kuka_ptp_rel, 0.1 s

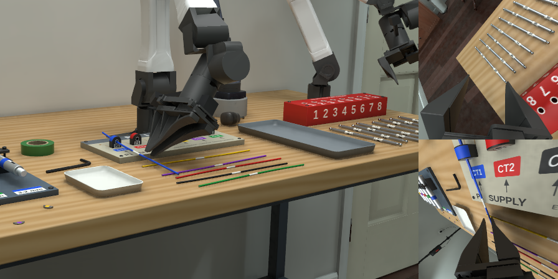R joints -14 -3 138 29 127 -16, 261 -464 30, 7 -63 -77, 7 77 -63, 12. L joints -38 -27 141 42 57 82, 316 334 117, 61 -22 -76, -76 -44 -47, 75. Camera 1208 -1257 329, -69 69 -22, 70 72 3

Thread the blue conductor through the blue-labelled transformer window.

R: PTP_REL {A1 -0.49, A2 0.36, A3 0.53, A4 -1.41, A5 -0.14, A6 -0.69}
R: GRIP(12.0)
